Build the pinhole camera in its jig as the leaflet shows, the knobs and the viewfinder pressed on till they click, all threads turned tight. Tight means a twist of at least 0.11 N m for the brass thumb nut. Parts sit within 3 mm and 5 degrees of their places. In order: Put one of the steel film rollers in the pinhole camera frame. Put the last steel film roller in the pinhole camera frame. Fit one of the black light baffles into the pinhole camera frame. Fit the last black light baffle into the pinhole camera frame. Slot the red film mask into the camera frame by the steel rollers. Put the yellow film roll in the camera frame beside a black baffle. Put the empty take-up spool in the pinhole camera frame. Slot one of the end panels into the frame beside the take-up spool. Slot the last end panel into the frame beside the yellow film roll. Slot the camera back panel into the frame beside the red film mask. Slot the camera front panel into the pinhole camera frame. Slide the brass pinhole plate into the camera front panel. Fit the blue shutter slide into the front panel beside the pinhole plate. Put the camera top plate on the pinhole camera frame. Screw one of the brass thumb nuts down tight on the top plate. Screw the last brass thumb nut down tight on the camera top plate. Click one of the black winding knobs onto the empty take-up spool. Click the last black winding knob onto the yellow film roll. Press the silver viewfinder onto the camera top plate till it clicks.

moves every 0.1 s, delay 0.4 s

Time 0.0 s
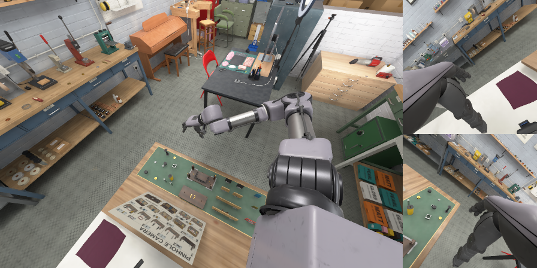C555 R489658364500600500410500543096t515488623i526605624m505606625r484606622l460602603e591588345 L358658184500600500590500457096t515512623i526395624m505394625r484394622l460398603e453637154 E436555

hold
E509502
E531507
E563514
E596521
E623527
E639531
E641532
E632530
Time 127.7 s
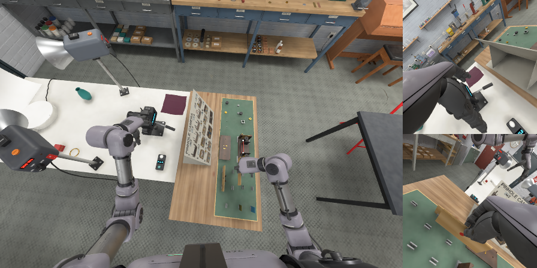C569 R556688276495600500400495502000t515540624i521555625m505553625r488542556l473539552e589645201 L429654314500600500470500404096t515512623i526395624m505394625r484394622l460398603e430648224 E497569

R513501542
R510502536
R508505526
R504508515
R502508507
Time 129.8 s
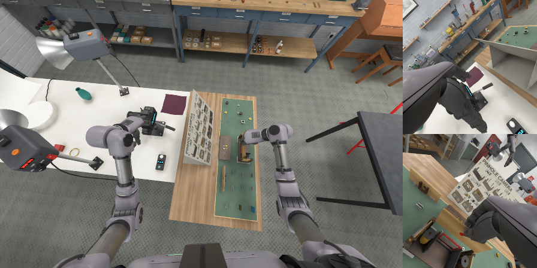C569 R567693311495600507400495502000t515540624i521555625m505554625r488543556l472540551e586644231 L429654314500600500470500405096t515512623i526395624m505394625r484394622l460398603e430648224 E497569

R499503498499500500500
R500500499500500500500
R500500499
hold
hold
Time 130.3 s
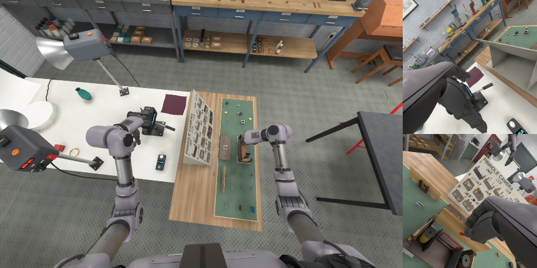C569 R567694311495600507400495502000t514540624i521555625m505554625r488543556l472540551e585645231 L429654314500600500470500405096t515512623i526395624m505394625r484394622l460398603e430648224 E497569

hold
hold
R499498498
R499496498t503511497m500494497
R500494499
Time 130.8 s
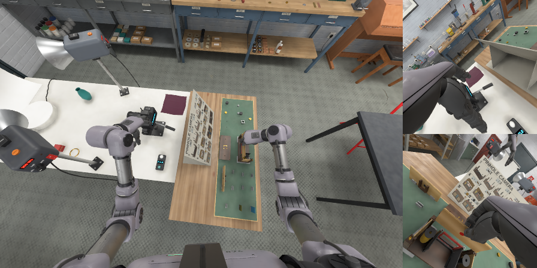C569 R567694311495600507400495502000t514540624i521555625m505554625r488543556l472540551e586644231 L429654314500600500470500405096t515512623i526395624m505394625r484394622l460398603e430648224 E497569

R500494500
hold
hold
hold
R500499501500499499500
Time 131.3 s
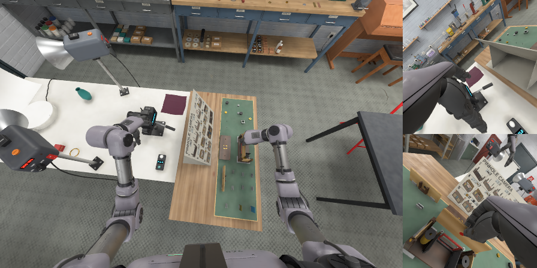C569 R567692311495600507400495502000t515540625i521555626m505553625r488543556l472540551e586644231 L429654314500600500470500405096t515512623i526395624m505394625r484394622l460398603e430648224 E497569

R500499501500499498500
R499500501500499498500
hold
hold
hold
R500501500
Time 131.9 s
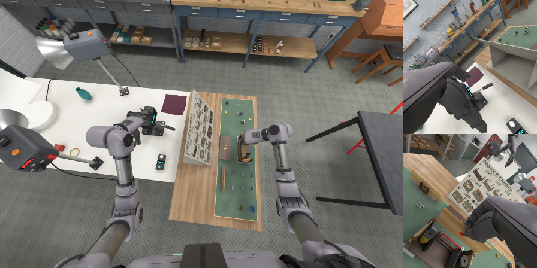C569 R567692311497600507400496501000t515540625i521555626m505553625r488543556l472540551e585645231 L429654314500600500470500405096t515512623i526395624m505394625r484394622l460398603e430648224 E497569

R500503500
R500505500
R500504500
R500503500
R500503499
R500503499
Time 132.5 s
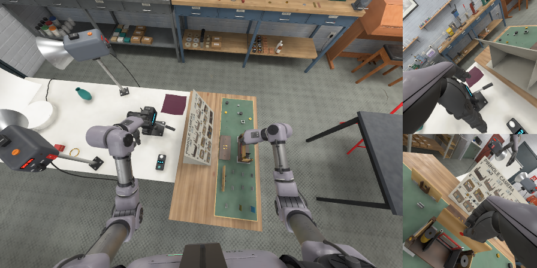C569 R567693311497600507400497501000t515540625i521555626m505553625r488543556l472540551e585645231 L429654314500600500470500405096t515512623i526395624m505394625r484394622l460398603e430648224 E497569

R500504500499500500500
R500504502498500500500
R500504502497500500500
R500505501
R500505501499500500500
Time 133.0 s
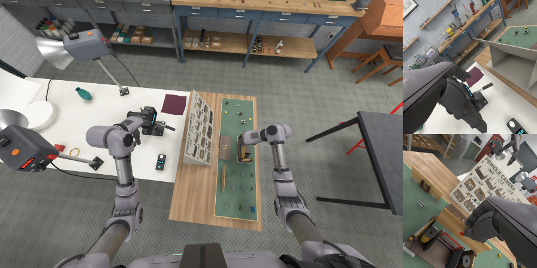C569 R567695311497600507400497501000t515540625i521555626m505553625r488543556l472540551e584645232 L429654314500600500470500405096t515512623i526395624m505394625r484394622l460398603e430648224 E497569

R500505501
R500505501
R500506500
R500505499
R500505500
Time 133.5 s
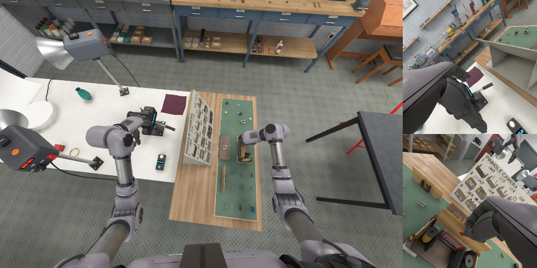C569 R567697311497600503400497501000t515540625i521555626m505553625r488543556l472540551e583645234 L429654314500600500470500405096t515512623i526395624m505394625r484394622l460398603e430648224 E497569

R500505500t501511496i499493497
R500505500
R500505500
R500505500
R500505500
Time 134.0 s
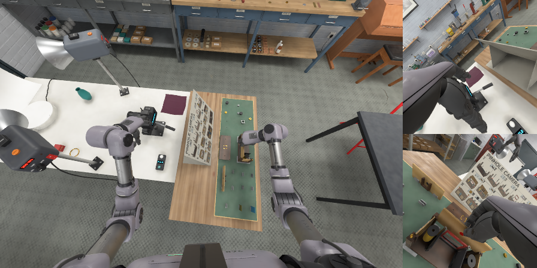C569 R567700312497600504400497501000t515540625i521555626m505553625r488543556l472540551e582645234 L429654314500600500470500405096t515512623i526395624m505394625r484394622l460398603e430648224 E497569

R500506500
R500506500
R500505500
R500505500
R500505500
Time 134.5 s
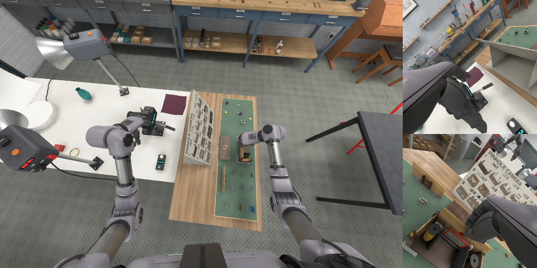C569 R567703312497600504400497501000t514540624i521555625m505553625r488543556l472540551e581645235 L429654314500600500470500405096t515512623i526395624m505394625r484394622l460398603e430648224 E497569

R500505500
R500504500
hold
hold
hold
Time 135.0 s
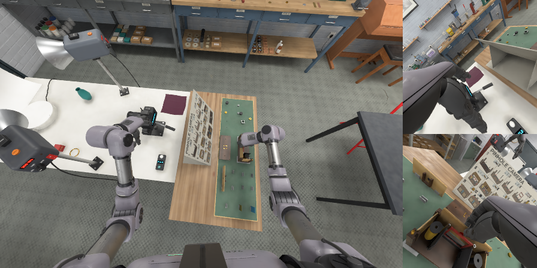C569 R567706311497600503400497501000t514540624i521555625m505553625r488543556l472540551e580645235 L429654314500600500470500405096t515512623i526395624m505394625r484394622l460398603e430648224 E497569

Rt501506498i500496499m500497499
Rt501500500i500499500m500499500
Rt500499500i500501500m500501500
hold
Rt500499500i500501500m500501500
Ri500502500m500502500
Rt500495500i500505500m500505500
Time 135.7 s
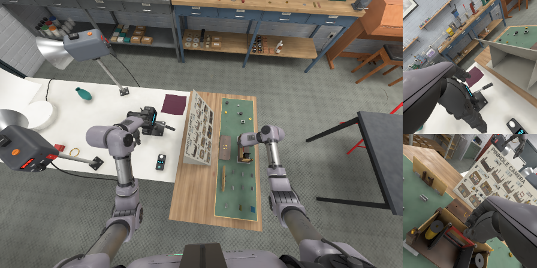C569 R567707311497600504400497501002t515538625i521555626m505554626r488543556l472540551e580645235 L429654314500600500470500405096t515512623i526395624m505394625r484394622l460398603e430648224 E497569

Rt500492500i501508500m500509500r500498504l500499504
Rr500497507
Ri500504500l500499504
Ri500501500r500499505l500499504
Rr500500504l500499504
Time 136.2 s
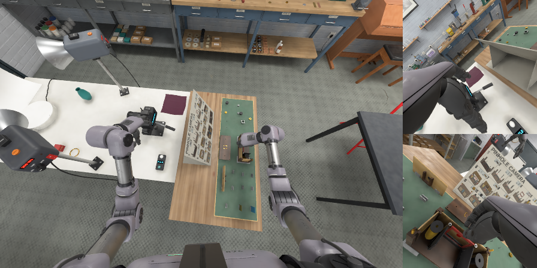C569 R567707311497600504400497501011t515534625i522560625m505559626r488543557l472540552e580645235 L429654314500600500470500405096t515512623i526395624m505394625r484394622l460398603e430648224 E497569

R500495500
R499486498l500499502
R494480491
R487481479499500501500
R480486468
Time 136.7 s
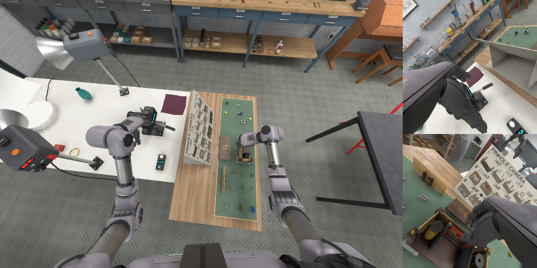C569 R566706311497600504400497501020t515529625i522564626m505564626r489540565l473538558e580645235 L429654314500600500470500405096t515512623i526395624m505394625r484394622l460398603e430648224 E497569

R475493460499500501500
R472499456499500501500
R472501456499500501500
R471501455499500501500
R472501456498501501500
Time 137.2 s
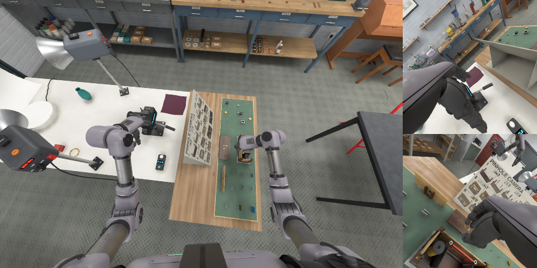C569 R559698299496600503400496501020t515529625i522564626m505564626r489540566l473537559e580648221 L429654314500600500470500405096t515512623i526395624m505394625r484394622l460398603e430648224 E497569

R471501455
R473502457499500501500
R477509463
R484519474499500501500
R490522486
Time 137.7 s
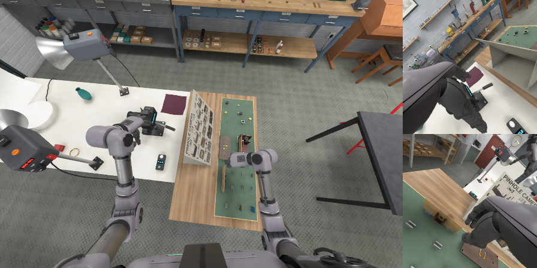C569 R543698275495600501400495502020t515529625i522564626m505564626r489540566l473537559e566651197 L429654314500600500470500405096t515512623i526395624m505394625r484394622l460398603e430648224 E497569

R496519494
R499513499
hold
hold
hold
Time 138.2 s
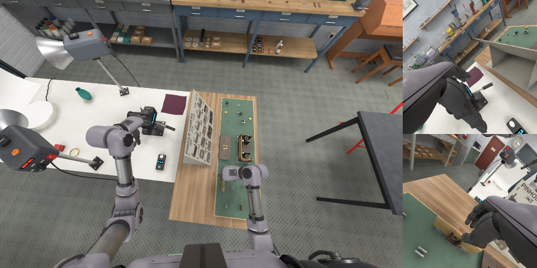C569 R535707263494600500400494502020t515529625i522564626m505564626r489540566l473537559e555649187 L429654314500600500470500405096t515512623i526395624m505394625r484394622l460398603e430648224 E497569

hold
R500507500
R500514500
R500516500
R500512500
R500507499500500499500
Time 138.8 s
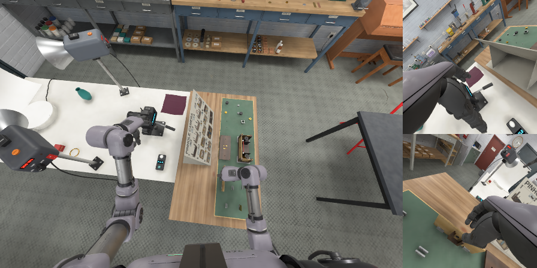C569 R535708263494600501400494502020t515529625i522564626m505564626r489540566l473537559e555649187 L429654314500600500470500405096t515512623i526395624m505394625r484394622l460398603e430648224 E497569

hold
hold
hold
hold
hold
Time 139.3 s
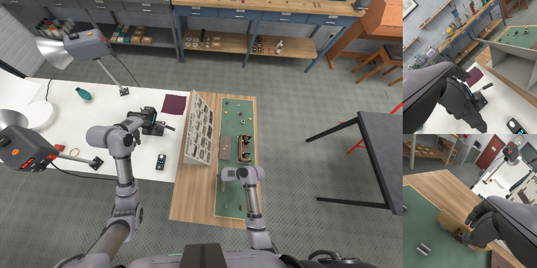C569 R535714263495600500400495502020t515529625i522564626m505564626r489540566l473537559e555649188 L429654314500600500470500405096t515512623i526395624m505394625r484394622l460398603e430648224 E497569

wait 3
Rt500505500i500496500m500496500
Rt500507500i499494500m500494500
hold
Rt500506500i499494500m500494500
Rt500506500i499494500m500494500
Rt500506500i499494500m500494500
Rt501503499i500497499m500498499
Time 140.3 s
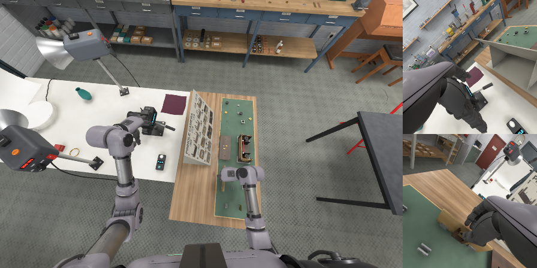C569 R535714262495600500400495502009t515535625i522559626m505559626r489540566l473537559e555649188 L429654314500600500470500405096t515512623i526395624m505394625r484394622l460398603e430648224 E497569

Rt501507497i500496498m500497498r500500499l500500499
Rt502511495i500495497m500496497r500500497l500500498
Rt501513495i499494497m500495497l500500497
R500495500r500500497
R500486500r500500497l500500498
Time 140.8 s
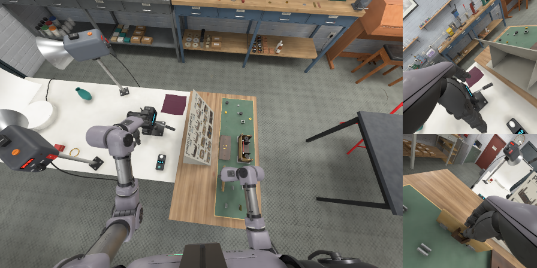C569 R535714262495600500400495502001t515538625i521555626m505554626r489540566l473537559e555649188 L429654314500600500470500405096t515512623i526395624m505394625r484394622l460398603e430648224 E497569

R500475500l500500498
R500465500r500500497l500500498
R502459502
R506455506r500501497l500501498
R514462515
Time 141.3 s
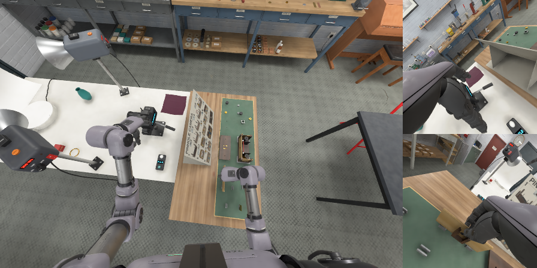C569 R535708262495600500400495502000t514540624i521555625m505554625r489540561l473537556e555649187 L429654314500600500470500405096t515512623i526395624m505394625r484394622l460398603e430648224 E497569

R525478527499500500500
R534491535r500501498l500501498
R537497537
R537499537500500500500
R537500538
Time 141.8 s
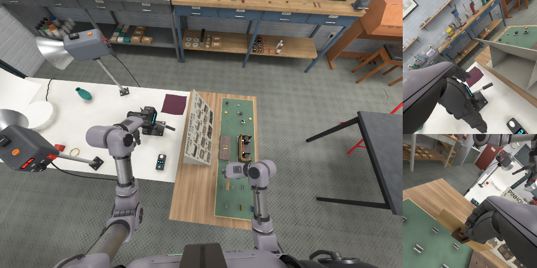C569 R541689269495600500400495502000t514540624i521555625m505554625r488541558l473538553e565650192 L429654314500600500470500405096t515512623i526395624m505394625r484394622l460398603e430648224 E497569

R536500538500500499500r500501500l500501499
R536500537
R535500537
R535500535
R532500533501500499500
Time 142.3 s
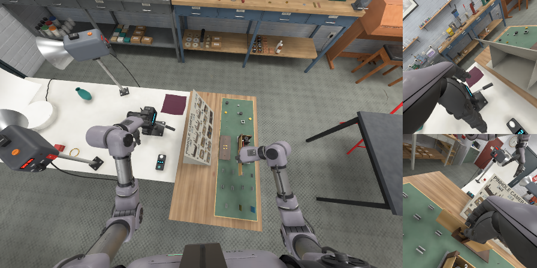C569 R561689288496600499400496502000t514540624i521555625m505554625r488542556l472539551e590646212 L429654314500600500470500405096t515512623i526395624m505394625r484394622l460398603e430648224 E497569

R527502528
R519506520
R512509512500500499500
R505508505
hold
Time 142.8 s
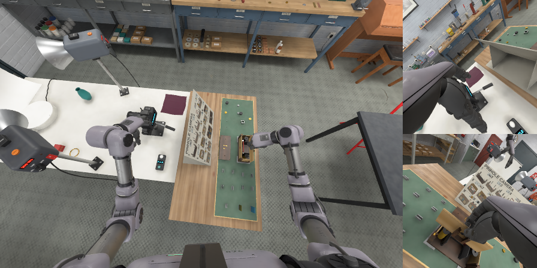C569 R578689306496600500400496502000t514540624i521555625m505554625r488543556l472540551e597640230 L429654314500600500470500405096t515512623i526395624m505394625r484394622l460398603e430648224 E497569

R500501500
hold
hold
R500500499502500501500
R502501499506501502500
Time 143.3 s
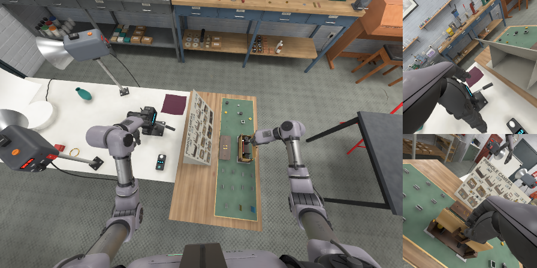C569 R582692310497600499400497502000t514540624i521555625m505554625r488543556l472540551e596639234 L429654314500600500470500405096t515512623i526395624m505394625r484394622l460398603e430648224 E497569

R503502498506501502500
R501502499503501501500
R499502500
hold
R501502500
R500504500
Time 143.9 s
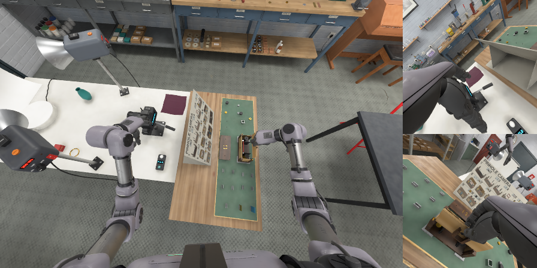C569 R582693309495600506400495502000t514540624i521555625m505554625r488543556l472540551e598639230 L429655314500600500470500405096t515512623i526395624m505394625r484394622l460398603e430648224 E497569

R500504500
R500504500
R500503500
R499502499
R500503499
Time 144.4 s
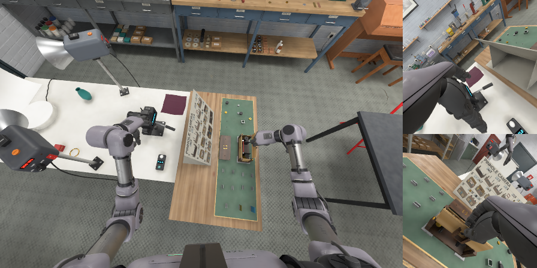C569 R582694309495600506400495503000t514540624i521555625m505554625r488543556l472540551e598639230 L429654314500600500470500405096t515512623i526395624m505394625r484394622l460398603e430648224 E497569

R500504500499500500500
R500504502498500501500
R500504503497500501500
R501505502
R500505501
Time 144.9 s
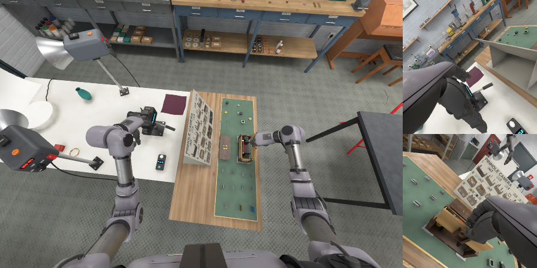C569 R582696309495600506400495503000t514540624i521555625m505554625r488543556l472540551e597640231 L429654314500600500470500405096t515512623i526395624m505394625r484394622l460398603e430648224 E497569

R500506500
R500506500
R500505500
R500505500
R500506500
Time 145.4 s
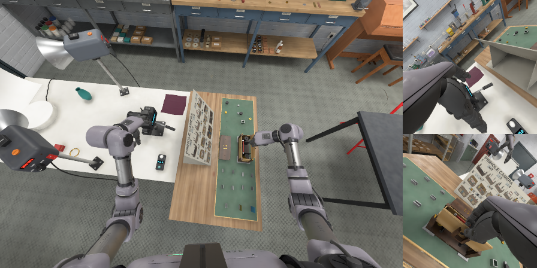C569 R582698310494600503400494503000t514540624i521555625m505554625r488543556l472540551e595640234 L429654314500600500470500405096t515512623i526395624m505394625r484394622l460398603e430648224 E497569

R500506500
R500505500
R500505500
R500505500
R500506500
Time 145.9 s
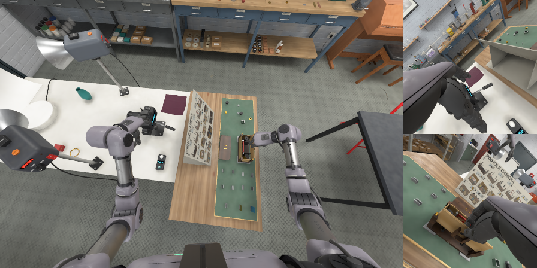C569 R582702310494600503400494503000t514540624i521555625m505554625r488543556l472540551e594640234 L429654314500600500470500405096t515512623i526395624m505394625r484394622l460398603e430648224 E497569

R500505500
R500505500
R500505500
R500505500
R500505500
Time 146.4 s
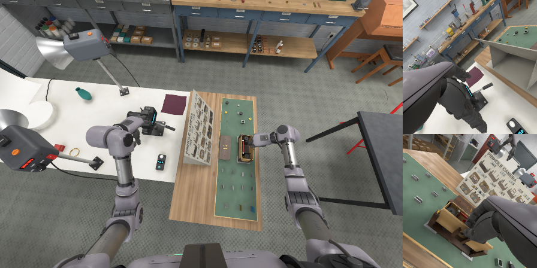C569 R582705310494600503400494503000t514540624i521555625m505554625r488543556l472540551e593640235 L429654314500600500470500405096t515512623i526395624m505394625r484394622l460398603e430648224 E497569

R500506500
R500506500
R500505501
R500505500
R500505500
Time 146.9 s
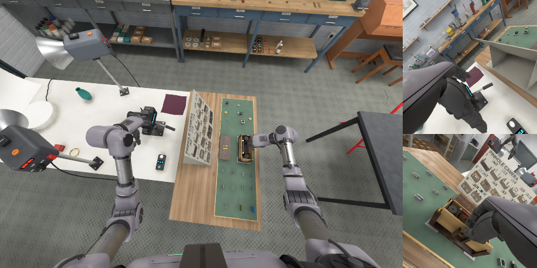C569 R582707310494600503400494503000t514540624i521555625m505554625r488543556l472540551e591641236 L429654314500600500470500405096t515512623i526395624m505394625r484394622l460398603e430648224 E497569

R500506500
R500506500
R500504500
hold
hold
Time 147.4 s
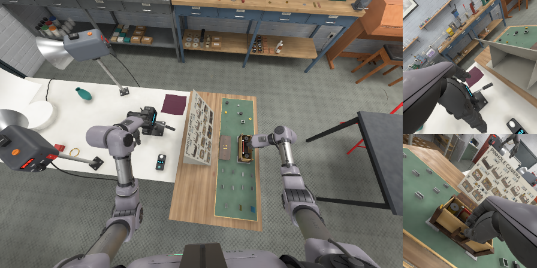C569 R582710310494600503400494503000t514540624i521555625m505554625r488543556l472540551e590641237 L429654314500600500470500405096t515512623i526395624m505394625r484394622l460398603e430648224 E497569

Rt501508498i500495499m500497499
Rt500503499i500498499m500499499
Rt500499500i500501500m500501500
hold
Rt500499500i500501500m500501500
Rt500499500i500501500m500501500
Rt500497500i500503500m500503500
Rt500494500i501506500m500506500r500499503l500499502
Rm500506500r500499505l501498505
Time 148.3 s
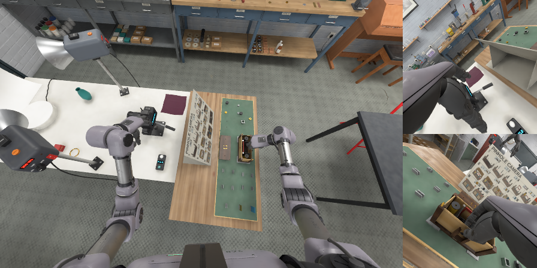C569 R582712310494600503400494503003t514538624i521557625m505556625r488543556l472540551e590641238 L429654314500600500470500405096t515512623i526395624m505394625r484394622l460398603e430648224 E497569

Rt501496500i500503500r500499505l501497506
Ri500501500r500499505l500498505
Rr500499505l500500504
R500499500r500498504
R500491500
R500482500l500500501
